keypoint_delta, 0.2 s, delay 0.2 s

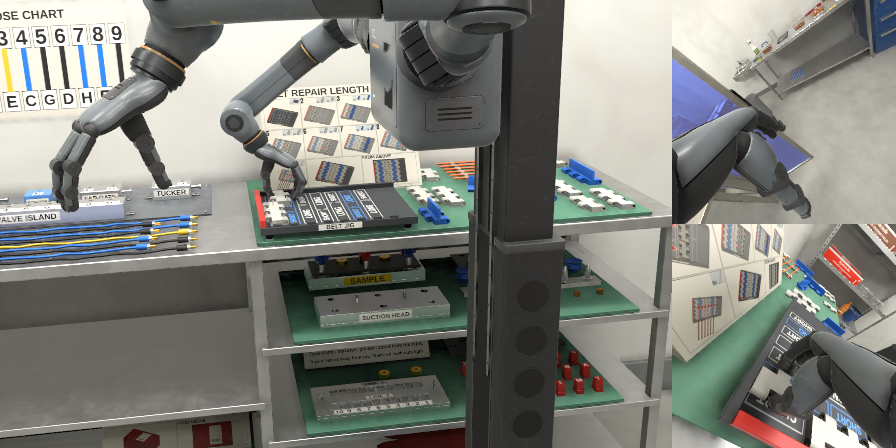R -153 542 1931, -3 100 2, 99 3 11, 41, tips 17 18 124, 26 76 125, 6 76 124, -15 76 121. L -273 247 929, 0 100 0, 85 0 52, 96, tips 17 13 122, 29 -106 123, 6 -107 125, -18 -107 121. Base. Camera 598, -1 31 95, 100 3 0

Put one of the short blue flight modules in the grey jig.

R536497498435471501438506505t500500500i500500500m500501500r500500500 L500500500 B500500500
